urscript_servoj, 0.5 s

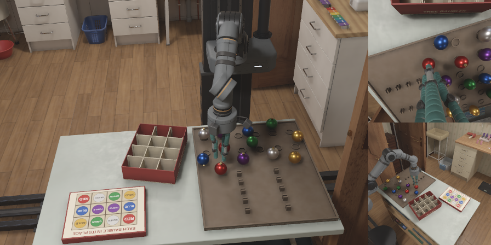R joints 5 9 43 87 -17 59 35, 624 -122 102, -1 -1 -100, -90 -43 1, 22. Torso joints 774. Base. Camera 1797 -290 1164, -79 3 -61, 7 100 -4
servoj([0.0877, 0.1620, 0.7460, 1.5152, -0.2964, 1.0325, 0.6111])
rq_move(211)
set_torso([0.774])
set_base([0.000, 0.000, 0.0000])

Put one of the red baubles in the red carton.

servoj([0.0934, 0.1711, 0.7824, 1.5382, -0.2450, 0.9567, 0.6004])
